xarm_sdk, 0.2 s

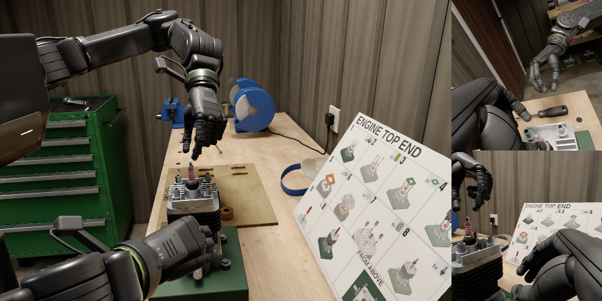R 481 -98 175, -18 76 -63, 79 49 36, 11, tips 13 27 105, 18 51 105, 3 51 105, -10 52 102, -23 53 92. L 460 46 258, -26 -23 -94, -60 80 -2, 17, tips 13 -19 104, 12 -60 105, 6 -36 63, -8 -34 55, -18 -33 50. Base. Camera 625 -479 462, -18 92 -35, 98 18 -4
right.set_servo_cartesian([481.2, -98.5, 175.0, 149.8, -43.7, 143.5])
right.set_gripper_position(114)
right.move_thumb(12.7, 27.4, 104.5)
right.move_index(17.6, 50.9, 105.4)
right.move_middle(3.4, 50.8, 105.2)
right.move_ring(-10.4, 51.5, 102.4)
right.move_little(-23.2, 53.1, 91.6)
left.set_servo_cartesian([459.6, 46.1, 258.5, -178.5, -20.1, -143.5])
left.set_gripper_position(177)
left.move_thumb(13.2, -18.7, 104.0)
left.move_index(12.5, -60.0, 105.2)
left.move_middle(5.5, -36.2, 62.5)
left.move_ring(-8.1, -34.1, 55.4)
left.move_little(-18.3, -32.6, 50.2)
base.move(0.0, 0.0, 0.0)

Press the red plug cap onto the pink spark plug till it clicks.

right.set_servo_cartesian([481.5, -98.3, 175.0, 149.9, -43.6, 143.4])
right.move_index(17.6, 51.5, 105.8)
right.move_middle(3.4, 50.9, 105.2)
right.move_ring(-10.5, 51.4, 102.4)
right.move_little(-23.1, 53.6, 91.7)
left.set_servo_cartesian([460.0, 46.1, 262.4, -178.5, -20.2, -143.6])
left.set_gripper_position(179)
left.move_thumb(13.1, -18.9, 104.1)
left.move_index(12.4, -59.6, 105.1)
left.move_middle(5.5, -36.3, 62.7)
left.move_ring(-8.1, -34.1, 54.9)
left.move_little(-18.2, -32.5, 50.3)
base.move(0.1, 0.0, 0.0)
